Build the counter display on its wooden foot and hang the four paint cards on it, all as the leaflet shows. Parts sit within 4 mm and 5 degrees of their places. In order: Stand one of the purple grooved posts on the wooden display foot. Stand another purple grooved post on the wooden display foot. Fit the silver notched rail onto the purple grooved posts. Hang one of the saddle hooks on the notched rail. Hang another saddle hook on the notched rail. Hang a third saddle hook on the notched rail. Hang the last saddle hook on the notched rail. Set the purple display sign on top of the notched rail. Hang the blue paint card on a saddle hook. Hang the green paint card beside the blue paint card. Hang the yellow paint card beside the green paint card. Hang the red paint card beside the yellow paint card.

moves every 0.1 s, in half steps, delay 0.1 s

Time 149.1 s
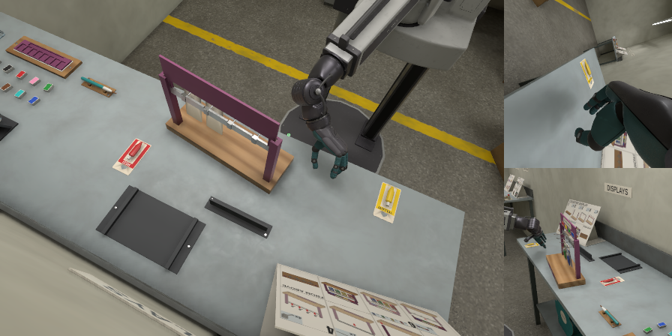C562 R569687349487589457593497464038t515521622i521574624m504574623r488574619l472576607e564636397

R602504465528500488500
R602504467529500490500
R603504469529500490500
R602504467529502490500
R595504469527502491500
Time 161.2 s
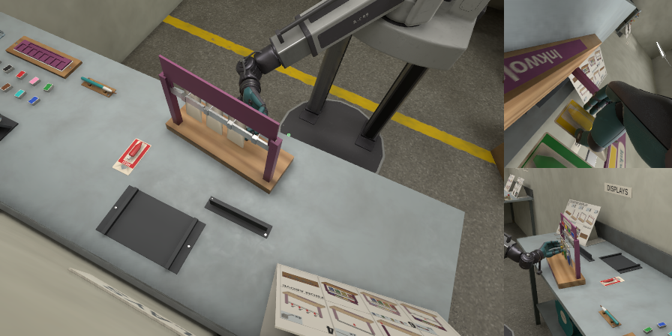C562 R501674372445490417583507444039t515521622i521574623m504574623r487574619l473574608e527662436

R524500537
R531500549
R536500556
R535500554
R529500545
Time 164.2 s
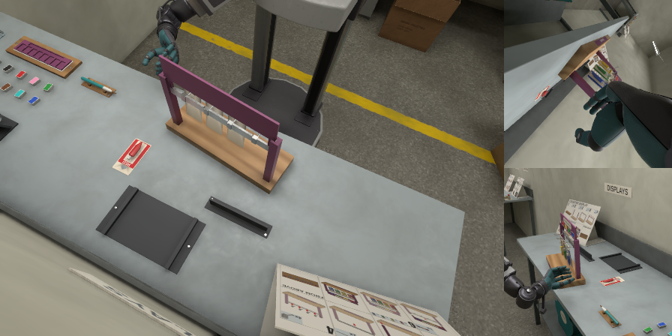C562 R423674432445491417583507444038t515521622i521574623m504574623r487575619l472576607e449660493

B505435500
B505438500
B504442500
B504446500
B504452501
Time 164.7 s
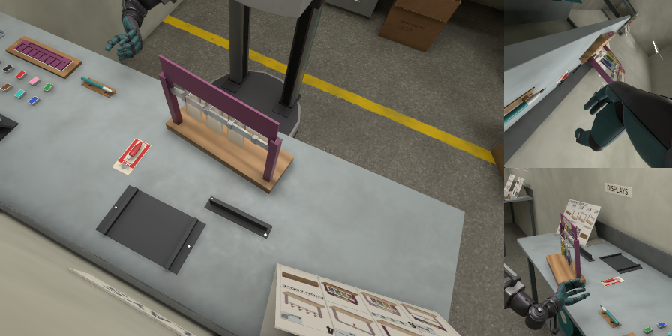C562 R393674446445490417583507444038t515521622i521574623m504574623r487575619l472576607e419660507

B503458501
B502464500
B502469500
B502476500
B501484500
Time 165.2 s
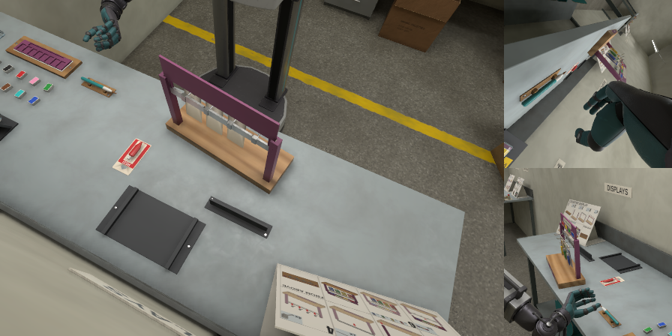C562 R375674453445491417583506445038t515521622i521574623m504574623r487575619l472576607e402660514

B501492500
hold
hold
hold
hold
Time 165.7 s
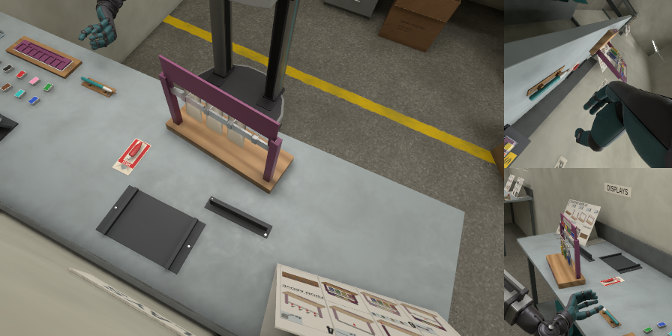C562 R374674454445491417583507445038t515521622i521574623m504574623r487575619l472576607e400660515

R502502485507498496500
R505506469514496492500
R510508454521494488500
R516510444526492482500
R521508438530492480500
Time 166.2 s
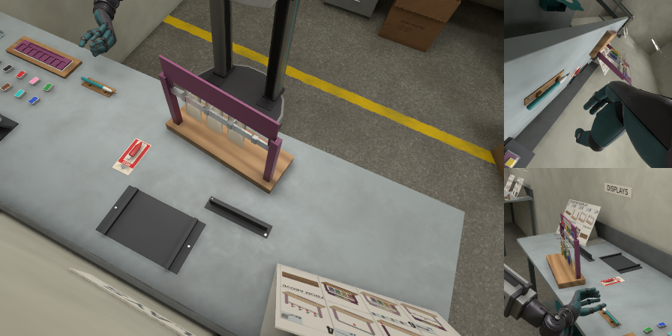C562 R376676445449508414586506449038t515521622i521574623m504574623r487575619l472576607e399655507

R525510436530492480500
R528510434533492481500
R530508433533492481500
R533508434533494481500
R533508431534494479500
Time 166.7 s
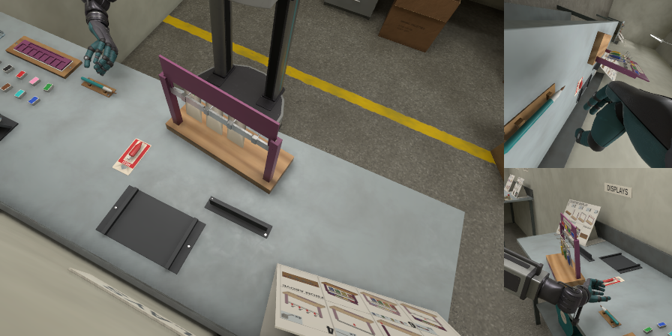C562 R384679427459542419590504456038t515521622i521574623m504574623r487575619l472576607e400645489

R537508429535494481500
R539508428534496482500
R538508426533496481500
R538508426533496481500
R539508425534498482500
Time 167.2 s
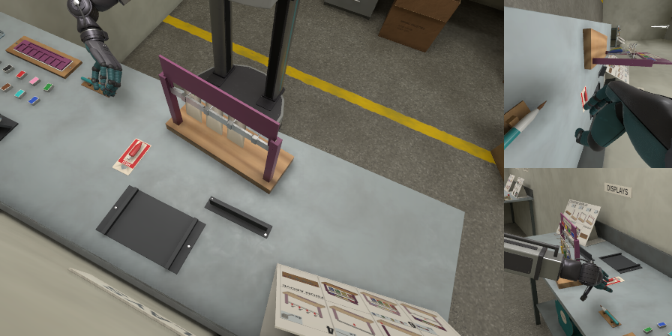C562 R394682409470569434592502460038t515521622i521574623m504574623r487575619l472576607e401639469

R541508424535498484500
R539510425535498484500
R539510425534498482500
R540510427534500482500
R540510427535500484500
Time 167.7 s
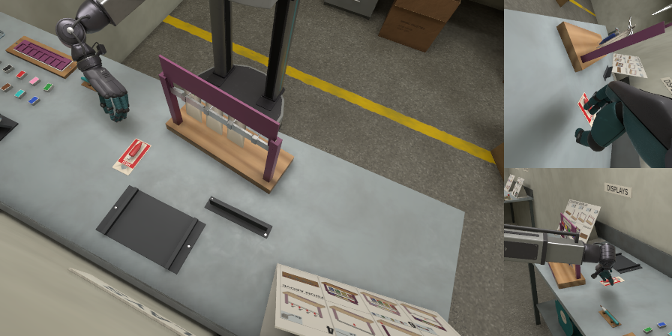C562 R407686388485592464592500462038t515521622i521574623m504574623r487575619l472576607e402634433

R540510427534500487500
R539512428534500487500
R535510435531500486500
R531508442526500489500
R523506456520500490500
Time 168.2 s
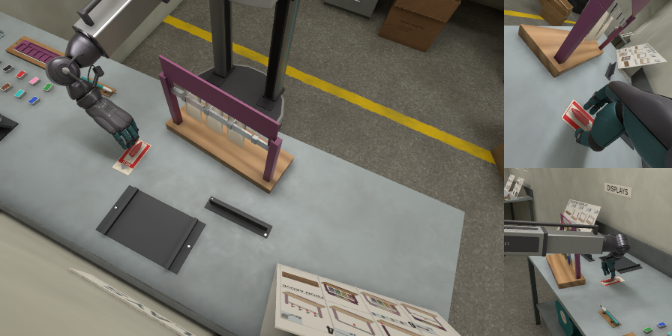C562 R418689371497600494592500462038t515521622i521574623m504574623r487575619l472576607e404635402

R512504469512502493500
R507502484505502497500
R502500496502500499500
hold
hold
hold
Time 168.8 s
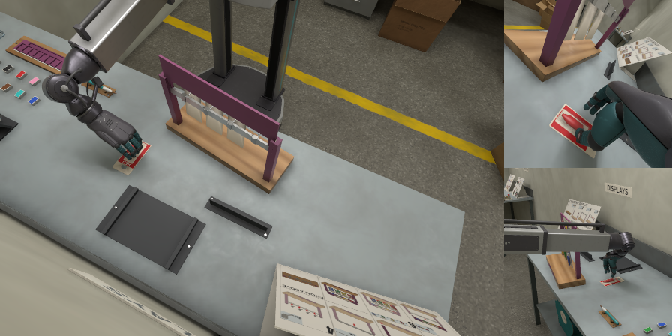C562 R420690367500600500592500461038t515521622i521574623m504574623r487575619l472576607e405636396

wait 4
R497498502
hold
hold
hold
R498512501
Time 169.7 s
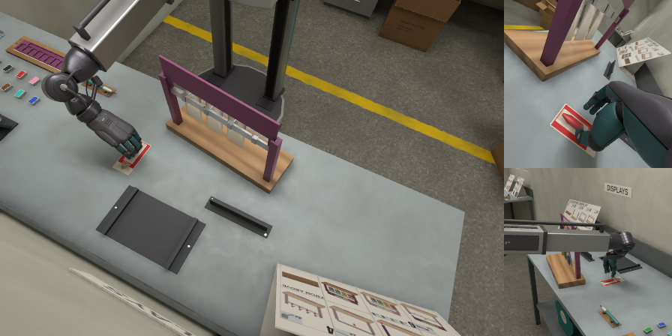C562 R420690367500600500592500461038t515521622i521574623m504574623r487575619l472576607e404636396

R497526502
R497530502
R498530501t500502500i500497500m500498500r500498500l500498500
R498526501t500504500m500499500
R500520500t501510498i499494499m500497499r500498500
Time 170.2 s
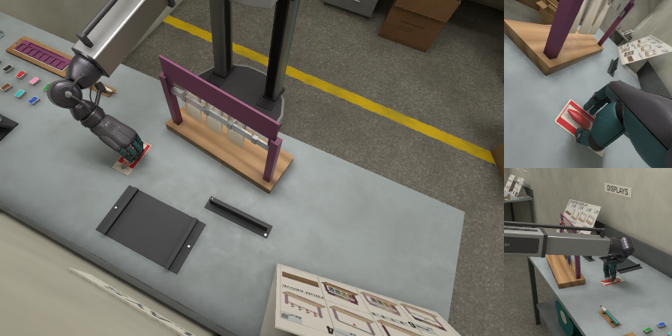C562 R419697367500600500592500461035t515523622i521572623m504573623r487573619l472574608e404642396

R500512500t500502500i500498500m500499500
Rt500498500i500501500m500499500
hold
Rt500502500i500497500m500498500r500496500l500494500
Rt500504500i500495500m500496500r500495500l500492500
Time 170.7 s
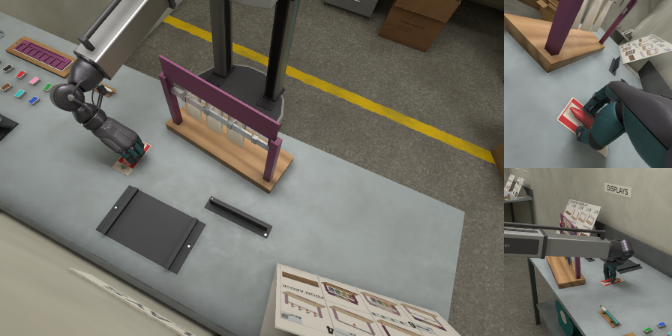C562 R420699367500600500592500461031t515525622i521571623m504571623r487571619l472573608e404644396

Ri500495500m500496500r500495500l500492500
Rt500504500i500495500m500496500r500495500l500494500
Rt500501500i500499500m500496500r500495500l500496500
Rt500499500m500496500r500495500l500496500
Rm500495500r501500500
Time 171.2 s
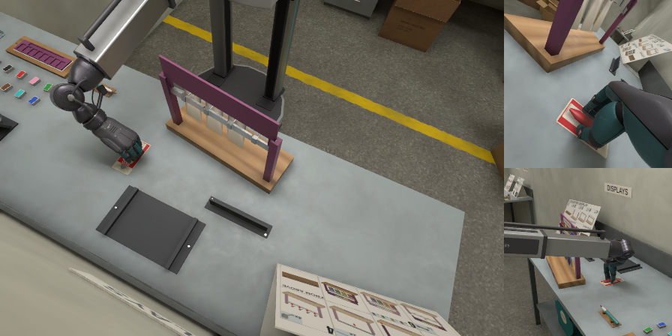C562 R420699367500600500592500461024t515527622i521567623m504565623r487564620l472562608e404644396

Rt500506499i500495499m500500499r500499500
Rt501514496i500491498m500500499r500498499
Rt501520494i499489498m500498499r500497499
R498492501i499489498m500496499
R498476501t501518494i499488497
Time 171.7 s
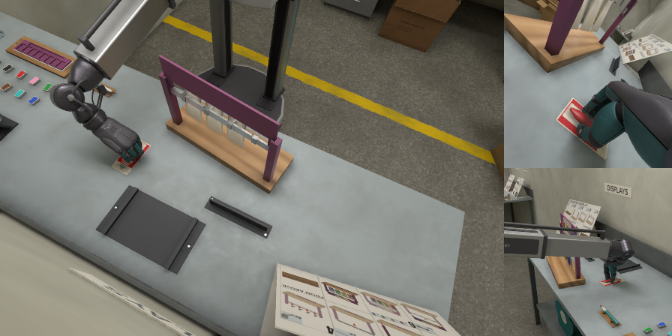C562 R420698367500600500592500461021t516529622i521565623m504565623r487564619l472561608e404644396

R503456498497500499500m500496498
R510438494494500501500
R520424490488500503500
R532414488484500505500
R544410488480500505500
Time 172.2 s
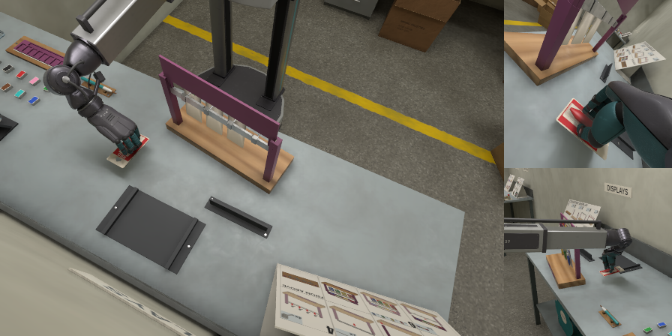C562 R424680365498600492592499461021t516529622i521565623m504565622r487563619l472561608e410628399

R549410489478500506500
R552412490478500506500
R557414489475500505500
R559416490474500506500
R561418494474500506500
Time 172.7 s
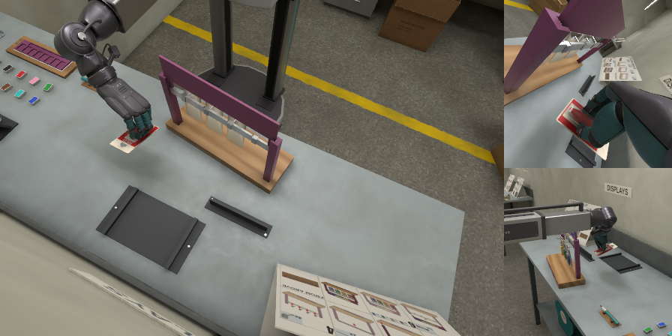C562 R437658362492596472592497462021t516529622i520565623m504565622r487563619l472561608e423612405

R564420494475498505500
R567420495475498505500
R569424494474500506500
R571428495474500506500
R573430498474500506500
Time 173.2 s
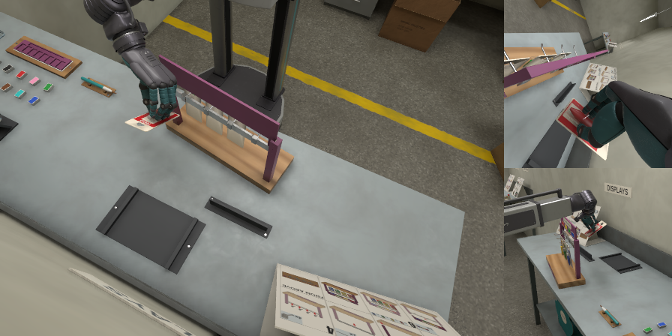C562 R458634359485584448593494463021t516529622i520565623m504565622r487563619l472561608e446595416

R575432497474500506500
R578436498474498506500t500518494m501496499
R582440497471498506500
R585444498471498506500
R588450499471498506500
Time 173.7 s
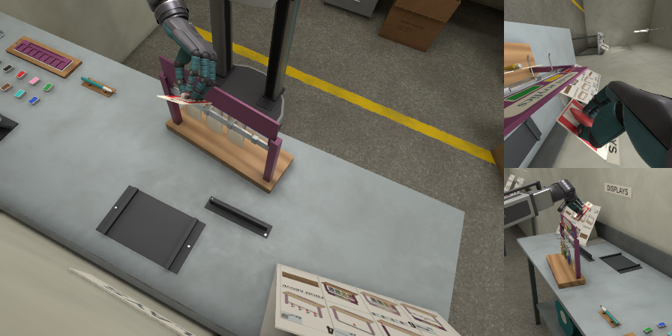C562 R478618358480569430593492465021t515529622i521565623m504565622r487563619l472561608e462588423

R591458499471498506500
R595466499470498504500
R597480498470498504500
R599494502470498504500
R598510504473500505500
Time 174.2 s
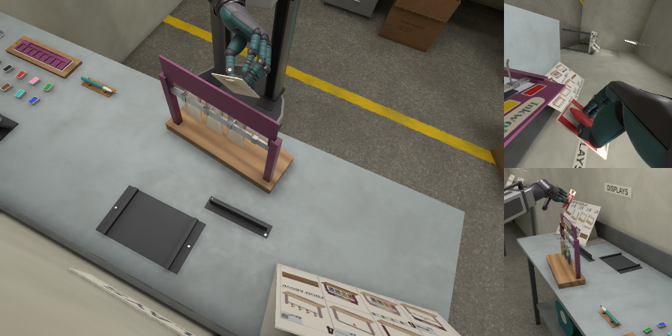C562 R505608356478547414594488469021t515529622i521565623m504565622r487563619l472561608e485589430

R597530507474500506500
R590548509475500505500
R581564515478502506500
R570578519480504510500
R557586522481506511500
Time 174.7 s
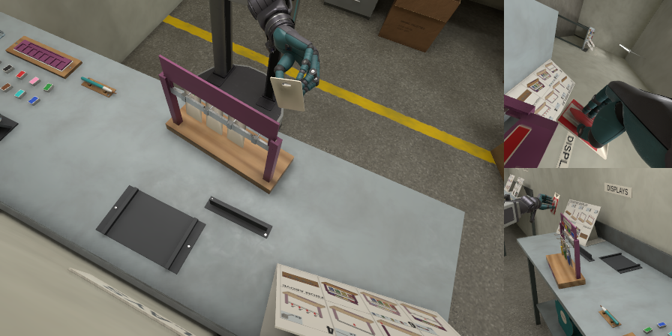C562 R530619359474524407595487470021t515529622i521565623m504565622r487563619l472561608e507605437

R540594525484508512500
R526598529487510513500
R510600529488512514500
R494602529490514515500
R477600528491516517500
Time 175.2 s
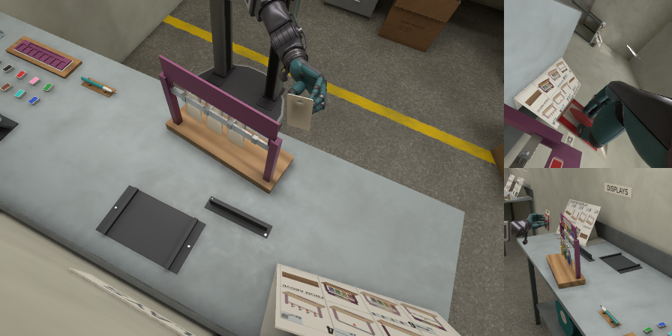C562 R538644366463506407592494462021t515529622i521565623m504565622r487563619l472561608e520631444

R462594525491518517500
R453584519492518514500
R449570512494518513500
R453550507496514509500
R460534503497510507500
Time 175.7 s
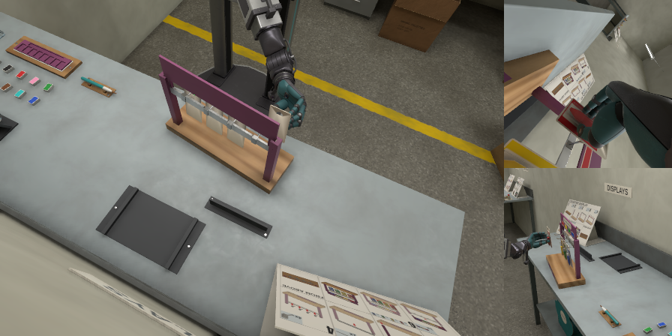C562 R528667372449492414586503449021t515529622i521565623m504565622r487563619l472561608e520654450

R472518500499508503500
R487508498
hold
R497500499500500500500
R497498499
hold
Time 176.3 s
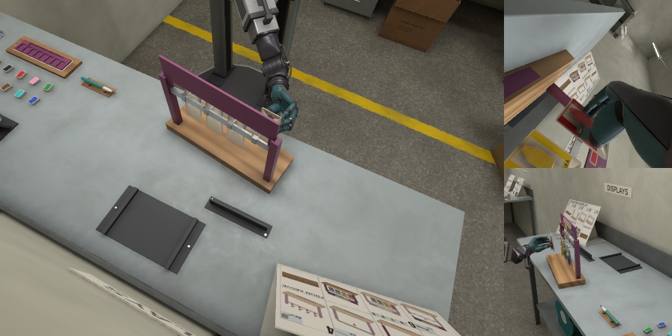C562 R523670373446490416584504445021t515529622i521565623m504565622r487563619l472561608e518658450

hold
hold
R494500490501500502500
R491502482502502503500
R490504480
R489502481503502501500
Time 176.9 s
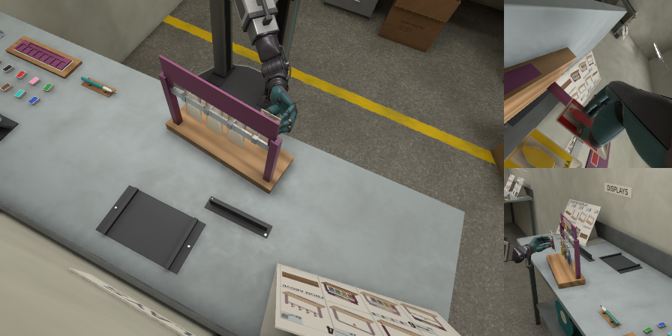C562 R523670371445490417583506445021t515529622i521565623m504565622r487563619l472561608e518658448

R487502482
R488504484
R488506484
R488506484
R487506482
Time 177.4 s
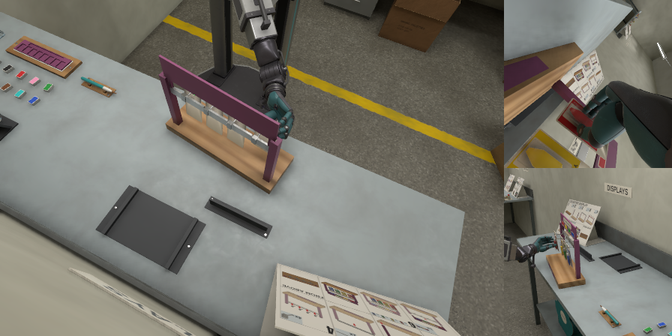C562 R520672366445491417583507444021t515529622i521565623m504565622r487563619l472561608e516659443

R485504483
R486506485
R490506487
R493504492
hold
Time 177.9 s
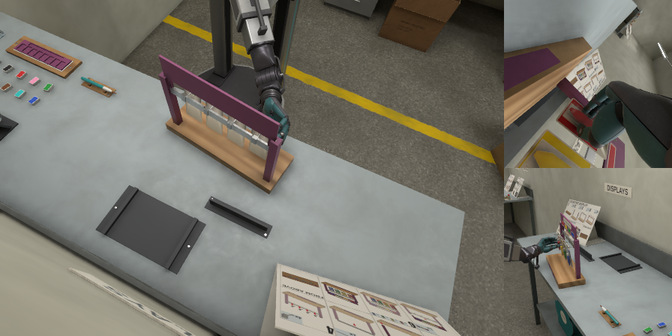C562 R517673362445491417583507444021t515529622i521565623m504565622r487563619l472561608e514661440

R497500499
hold
hold
Rt499518493i500488497m500497499
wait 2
Rt500509498i500494499m500498500r500498500
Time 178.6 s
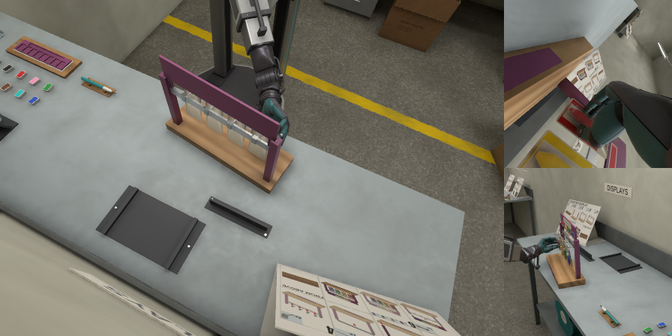C562 R517673362445491417583507444021t514529622i521565623m504565622r487564619l472561608e514661440

Rt501500500i499500500m500499500r500499500
Ri500501500m500501500r500500499l500501500
Rt501500500i500501500r500501500
Rt499500500i500501500m500502500l500502500
Rt500499500i500501500r500502500l500502500
